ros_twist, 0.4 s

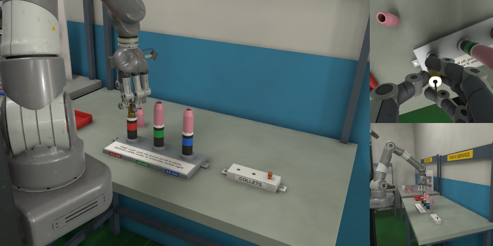R 469 216 149, 0 -1 -100, -22 -98 1, 15, tips 0 -14 174, 30 -2 171, 0 25 179, -30 -1 171. Camera -243 -601 570, 70 58 -41, 65 -76 3

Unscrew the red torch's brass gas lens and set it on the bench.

twist: {linear: {x: -0.008, y: -0.004, z: 0.001}, angular: {x: -0.01, y: 0.00, z: 1.97}}
gripper: {position: 0.001}
thumb: {thumb_x: 0.000, thumb_y: -0.013, thumb_z: 0.009}
index: {index_x: 0.000, index_y: 0.010, index_z: 0.004}
middle: {middle_x: 0.000, middle_y: 0.010, middle_z: 0.005}
ring: {ring_x: 0.000, ring_y: 0.007, ring_z: 0.004}
